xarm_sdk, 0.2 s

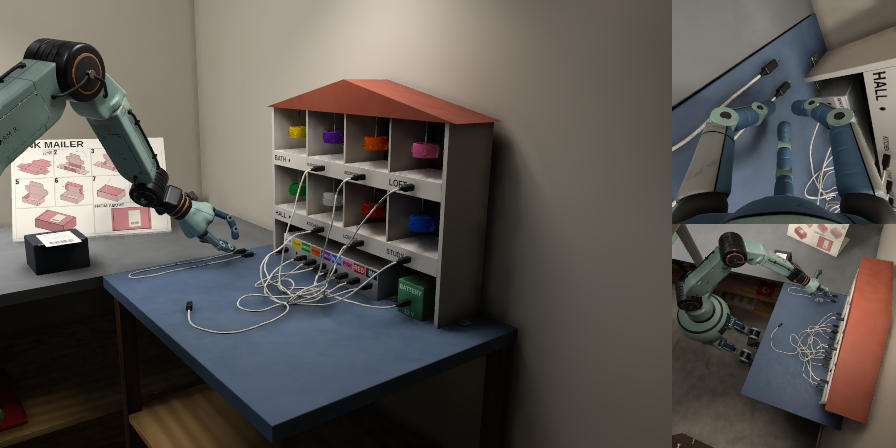R 615 318 51, 77 1 -64, 33 -86 38, 22, tips 0 -20 147, 16 9 146, -16 10 147. Base. Camera -17 -975 454, 58 78 -24, 80 -59 1
arm.set_servo_cartesian([614.8, 318.4, 51.0, 149.2, -41.7, 42.7])
arm.set_gripper_position(133)
arm.move_thumb(0.0, -19.6, 146.6)
arm.move_index(16.4, 9.0, 146.2)
arm.move_middle(-16.2, 10.0, 146.6)
base.move(0.0, 0.0, 0.0)

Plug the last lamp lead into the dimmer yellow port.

arm.set_servo_cartesian([635.4, 320.6, 48.1, 148.7, -42.0, 43.1])
arm.set_gripper_position(135)
arm.move_thumb(0.0, -19.5, 146.6)
arm.move_index(16.5, 9.0, 146.1)
arm.move_middle(-16.1, 10.0, 146.7)
base.move(0.1, 0.0, 0.0)
